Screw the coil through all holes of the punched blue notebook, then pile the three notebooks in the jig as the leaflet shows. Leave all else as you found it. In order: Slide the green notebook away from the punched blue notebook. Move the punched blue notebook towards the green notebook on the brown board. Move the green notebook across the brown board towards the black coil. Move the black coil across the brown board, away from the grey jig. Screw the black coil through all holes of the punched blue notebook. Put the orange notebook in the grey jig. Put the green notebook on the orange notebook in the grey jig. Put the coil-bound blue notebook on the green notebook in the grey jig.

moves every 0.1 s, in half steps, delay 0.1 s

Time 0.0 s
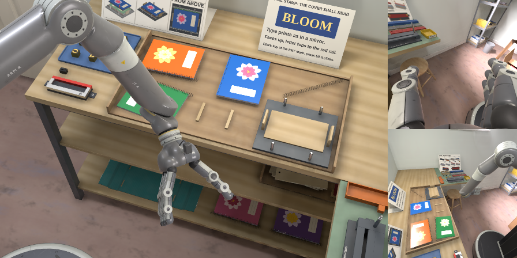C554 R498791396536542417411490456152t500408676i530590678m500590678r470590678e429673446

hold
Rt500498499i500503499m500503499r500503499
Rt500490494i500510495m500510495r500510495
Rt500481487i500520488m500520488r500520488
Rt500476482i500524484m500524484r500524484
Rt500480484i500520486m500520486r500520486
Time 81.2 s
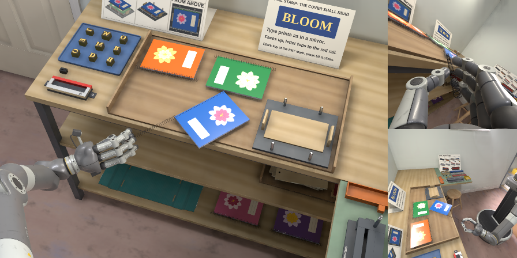C554 R444824471591490541530446421008t500482676i530507677m500514679r470505676e384752382

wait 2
R500500500
R499502502
hold
R502504501500498500500
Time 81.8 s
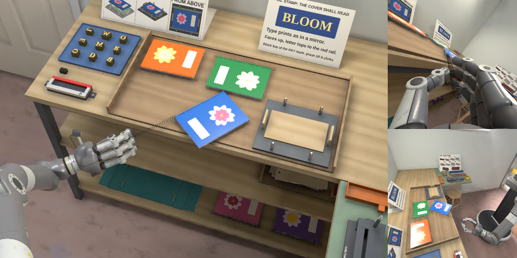C554 R443824471590491542530446421008t500482676i530507677m500514679r470505676e384752382

hold
R500504500
hold
R500502500501498498500
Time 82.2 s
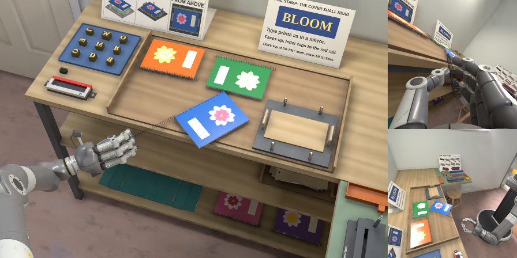C554 R443825471590490542531446422008t500482676i530507677m500514679r470505676e385753382

hold
R500502500
hold
hold
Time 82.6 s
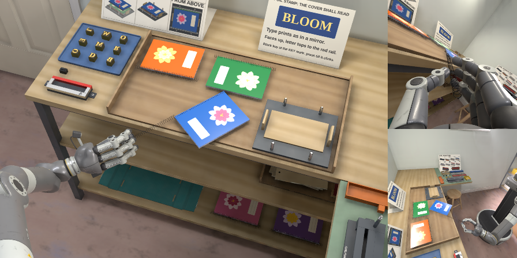C554 R443825471590490543532447422008t500482676i530507677m500514679r470505676e384754381

hold
R500498500
R500498500499500502500
R501498498
R501498496499498502500
R501498496498498503500
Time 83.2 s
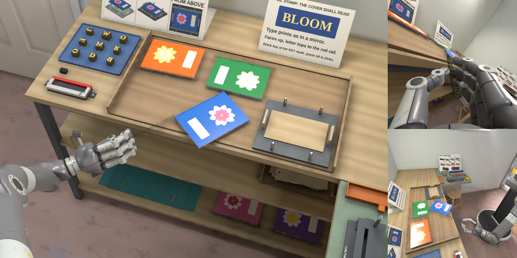C554 R443825471590490543532446422008t500482676i530507677m500514679r470505676e384753382

R501496498
R500496500499498502500
hold
hold
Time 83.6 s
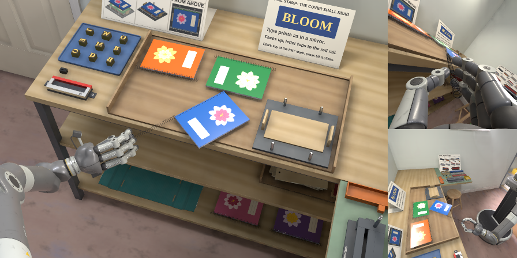C554 R444824471589492545534446423008t500482676i530507677m500514679r470505676e383749382

hold
hold
R500500500503500502500
R500500500506500505500
R500498500509500507500
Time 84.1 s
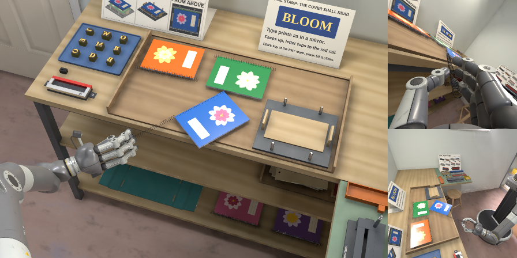C554 R444824471589493545535447422008t500482676i530507677m500514679r470505676e383749382

R500498500514500508500
R500500500517500511500
R500500500517500511500
R500498500517500511500
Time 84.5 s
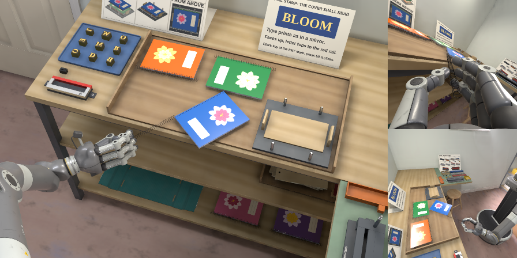C554 R444824471590495544538459417008t500482676i530507677m500514679r470505676e382748382

R500500500517500511500
R500500500517500511500
R500500500517500511500
R500500500515500510500
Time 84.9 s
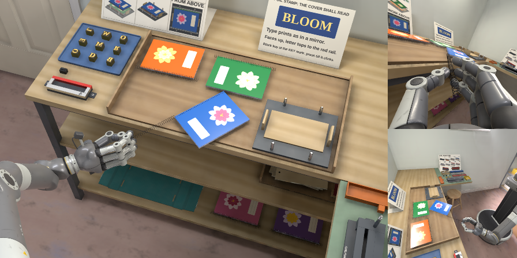C554 R443824471590496544541473413008t500482676i530507677m500514679r470505676e381748382

R500500500515500510500
R500500500511500509500
R500498500506500505500
R500500500503500502500
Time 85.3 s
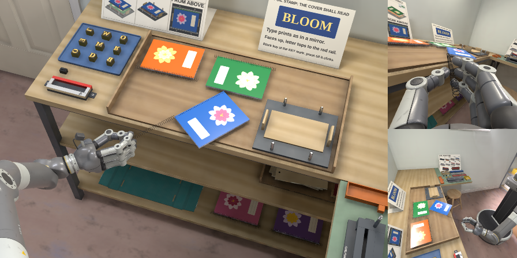C554 R443824471590498543543485411008t500482676i530507677m500514679r470505676e381747382

hold
hold
hold
R501498498506500502500
R501500498511500506500
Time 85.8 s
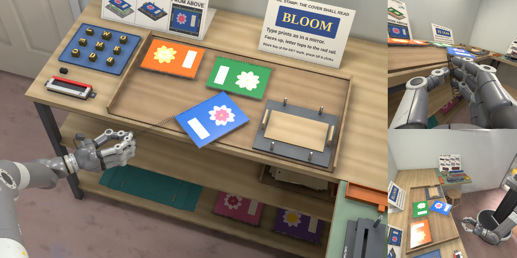C554 R443824471590498543543486411008t500482676i530507677m500514679r470505676e381746382

R502500501517500511500
R502500501524500514500
R500500500528500517500
R500500500528500517500
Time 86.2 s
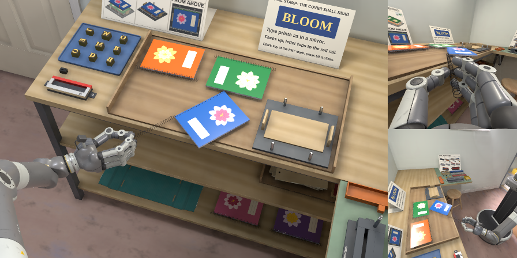C554 R444824471590499543543501410008t500482676i530507677m500514679r470505676e380746381

R499500502528500517500
R500502500528500517500
R500502500529500515500
R499502502529500515500
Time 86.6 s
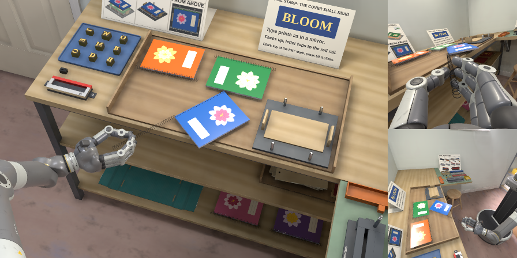C554 R444825471590502544542526413008t500482676i530507677m500514679r470505676e378745381

R499502502527500514500
R500504500527500514500
R500506500529500515500
R502506501530500514500
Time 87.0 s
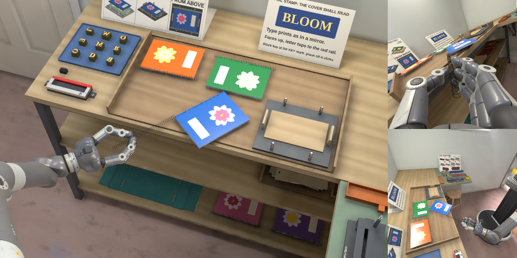C554 R443825471590503544537549421008t500482676i530507677m500514679r470505676e377746380

R502504501528498512500
R500506500526498513500
R500504500521500509500
R500502500513500506500
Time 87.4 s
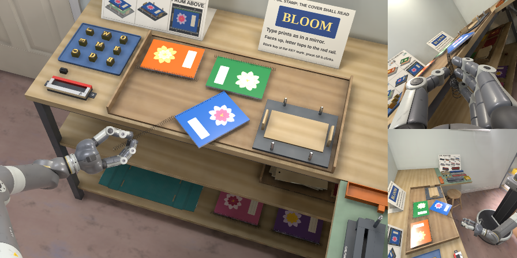C554 R444827472589502545532568434008t500482676i530507677m500514679r470505676e376748378

hold
R500500500502500501500
hold
hold
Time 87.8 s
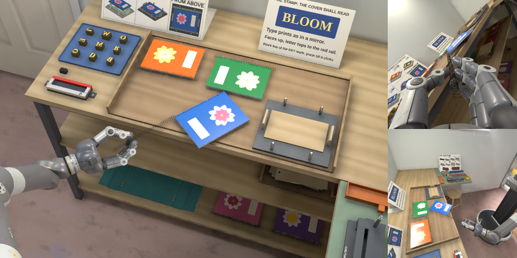C554 R443827472589502546530573439008t500482676i530507677m500514679r470505676e375749378

hold
Rt500504499m500494498
Rt500501500m500498499
Rt500499500i500501500m500501500r500501500
Rt500498500i500503500m500502500r500503500
Rt500496500i500504500m500503500r500504500
Rt500495500i500505500m500504500r500505500
Rt500488500i500516501m500511500r500517502
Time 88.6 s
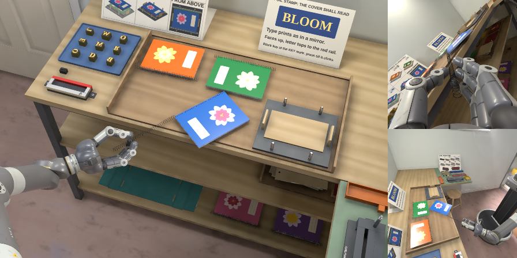C554 R444827472589502545530573439014t500479676i530510677m500516679r470508676e375749378

Rt500486500i500520501m500515500r500521502
Rt500490500r500519502
Rt500495499i500510500m500507499
Rr500505500
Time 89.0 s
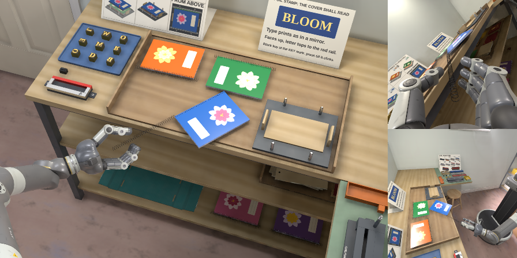C554 R444827472589502545530573439039t500467676i530529678m500530679r470528678e375749378

Ri500502500
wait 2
R500500500498500499500
R500500500497500498500
R500500500494500495500
R500500500486498492500
